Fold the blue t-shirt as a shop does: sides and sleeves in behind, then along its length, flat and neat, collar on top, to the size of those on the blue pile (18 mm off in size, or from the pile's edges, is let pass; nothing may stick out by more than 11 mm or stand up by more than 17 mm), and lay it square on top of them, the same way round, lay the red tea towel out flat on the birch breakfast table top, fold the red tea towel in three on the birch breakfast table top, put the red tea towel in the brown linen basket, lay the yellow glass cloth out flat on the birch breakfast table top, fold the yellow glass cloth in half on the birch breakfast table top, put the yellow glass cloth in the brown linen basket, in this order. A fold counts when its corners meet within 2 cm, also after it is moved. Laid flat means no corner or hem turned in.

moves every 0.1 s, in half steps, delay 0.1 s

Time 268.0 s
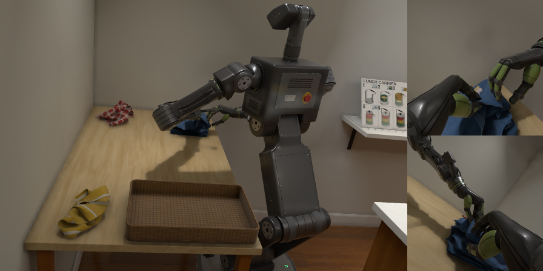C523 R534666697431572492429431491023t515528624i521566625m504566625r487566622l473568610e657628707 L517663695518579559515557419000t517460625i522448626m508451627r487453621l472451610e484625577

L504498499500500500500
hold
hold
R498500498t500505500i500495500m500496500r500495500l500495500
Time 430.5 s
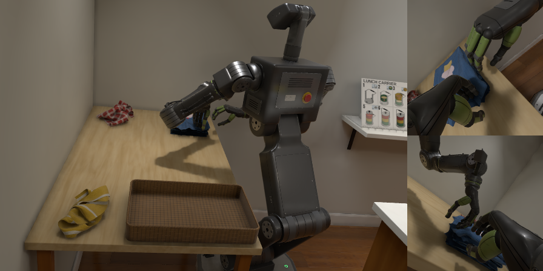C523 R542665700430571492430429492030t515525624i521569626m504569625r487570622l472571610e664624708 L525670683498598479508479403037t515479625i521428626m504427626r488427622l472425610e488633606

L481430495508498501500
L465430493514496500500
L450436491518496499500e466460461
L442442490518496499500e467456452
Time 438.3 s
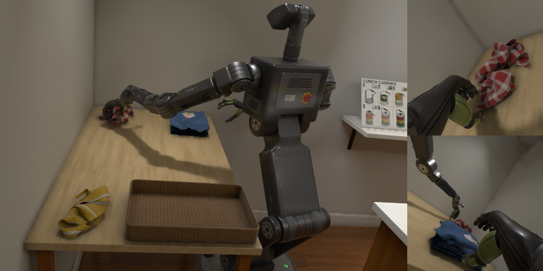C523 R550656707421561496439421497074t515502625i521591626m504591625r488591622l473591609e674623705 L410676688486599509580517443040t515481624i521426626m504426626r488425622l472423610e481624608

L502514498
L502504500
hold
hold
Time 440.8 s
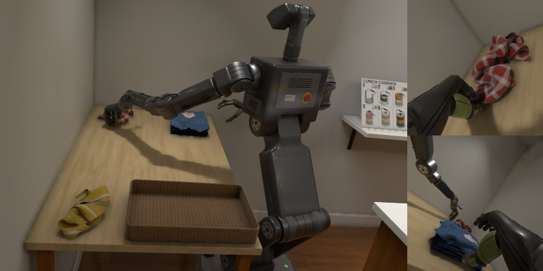C523 R550656707421561496439421497074t515502625i521591626m504591625r488591622l473591609e674623705 L410682688486599509580517443000t515464625i522450626m504452626r488453621l472451609e482625609

Lt504466484i497519491m501510494
hold
L504484497
L503470495m503509495
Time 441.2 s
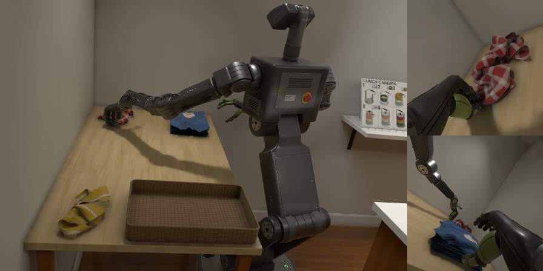C523 R550656707421561496439421497074t515502625i521591626m504591625r488591622l473591609e674623705 L409682688486599509580517443000t514461624i522450626m502453625r488453621l472451609e482625609

L503456492
L504448487502500500500
L510444482505500503500
L513446480505502509500e488486449
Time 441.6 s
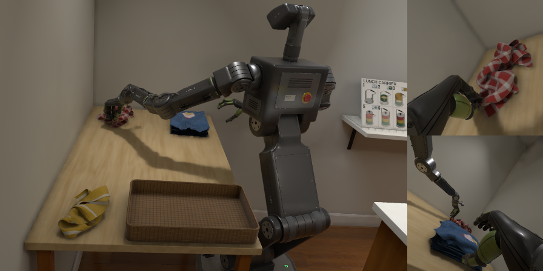C523 R550656707421561496439421497074t515502625i521591626m504591625r488591622l473591609e674623705 L410674686486598510580517443000t515461624i522450626m506452626r488453621l472451609e480623605

L515454480508504513500
L517460479510504513500
L519468479512504514500
L519472481512504514500
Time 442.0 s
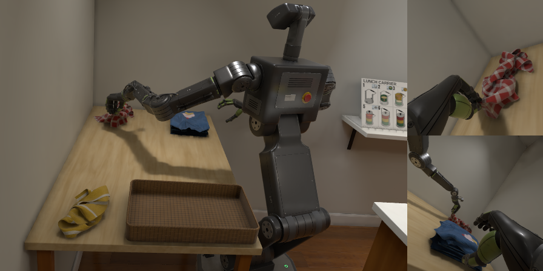C523 R550656707421561496439421497074t515502625i521591626m504591625r488591622l473591609e674623705 L413664682477596517577529443000t515461624i522450626m506452626r488453621l472451609e479621593

L518480483510504513500
L514484488508502511500
L513488490505502509500
L509492493505502505500
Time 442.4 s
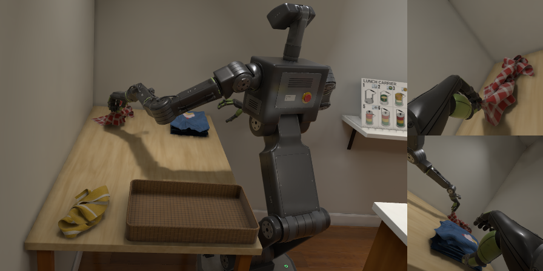C523 R550656707421561496439421497074t515502625i521591626m504591625r488591622l473591609e674623705 L415660679469592524573540444000t515461624i522450626m506452626r488453621l472451609e480621584

L505496495503502504500
hold
hold
L502496500
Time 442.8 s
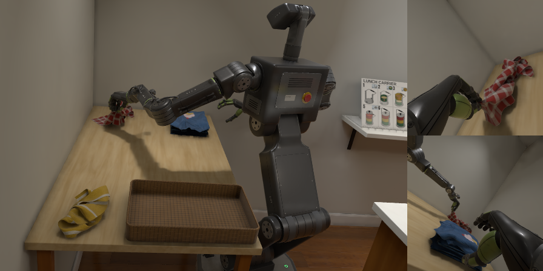C523 R550656707421561496439421497074t515502625i521591626m504591625r488591622l473591609e674623705 L416660678467591526571542443000t515461624i522450626m506452626r488453621l472451609e480622581

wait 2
L509480493503500504500
L514460486505500505500
L521438479507500509500
L526424474508500511500
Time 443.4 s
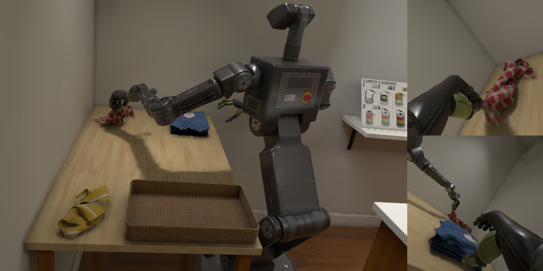C523 R550656707421561496439421497074t515502625i521591626m504591625r488591622l473591609e674623705 L417656677465590527570544444000t515461624i522450626m506452626r488453621l472451609e480621579

L528418472508500511500
L528418474510500511500e495458454
L528420474510500511500
L528420474508500511500
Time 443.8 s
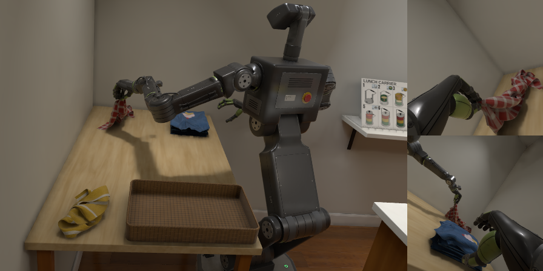C523 R550656706421561496439421497074t515502625i521591626m504591625r488591622l473591609e674623705 L421642672459585532567552447000t515461624i522450626m506452626r488453621l472451609e480613569

L530420473507500509500
L530420471505500509500
L528420472505500509500
L528420472505498507500
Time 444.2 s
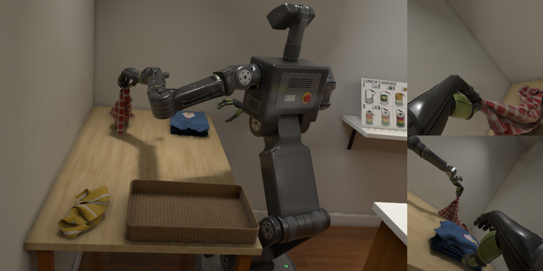C523 R550656707421561496439421497074t515502625i521591626m504591625r488591622l473591609e674623706 L427625666453580537563560451000t515461624i522450625m506452626r488453621l472451609e481608560

L530420471505498507500
L530420471505498507500e510502484
L528420470505500507500e508500487
L530420471505500507500e505498493
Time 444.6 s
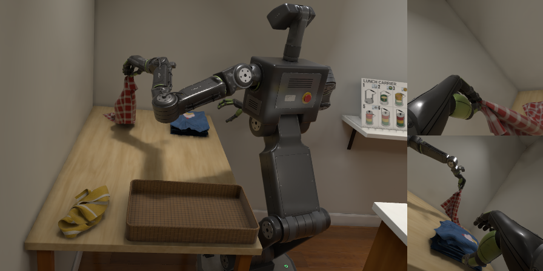C523 R550656707421561496439421497074t515502625i521591626m504591625r488591622l473591609e674623706 L433606660447575540559566454000t515461624i522450625m506452625r488453621l472451609e484609556

L530422471505498505500
L530420471505498505500
L530420469505498505500
L532420471505498507500
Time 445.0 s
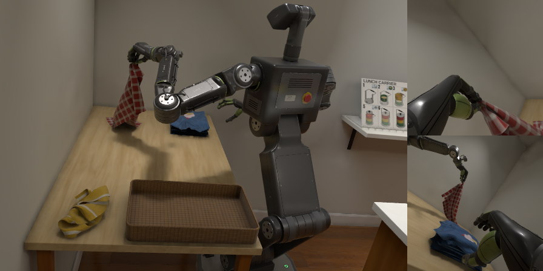C523 R550656707421561496439421497074t515502625i521591626m504591625r488591622l473591609e674623706 L438589653444571542557570457000t515461624i522450625m506452625r488453621l472451609e484609555

L532420471505498505500
L530420469503498506500
L532420469503498506500
L532422471503498504500
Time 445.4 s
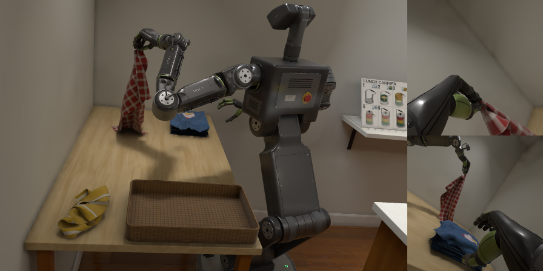C523 R550656707421561496439421497074t515502625i521591626m504591625r488591622l473591609e674623706 L444572647440567543554574460000t515461624i522450625m506452625r488453621l472451609e482606557

L528428474503498504500
L525438478
L520454483
L514468488500498502500
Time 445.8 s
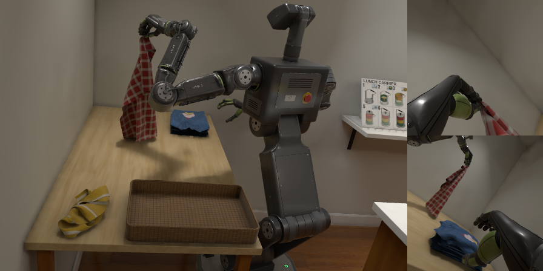C523 R550656707421561496439421497074t515502625i521591626m504591625r488591622l473591609e674623706 L449558642438565544553576462000t515461624i522450625m506452625r488453621l472451609e479600560

hold
hold
L504498499
hold
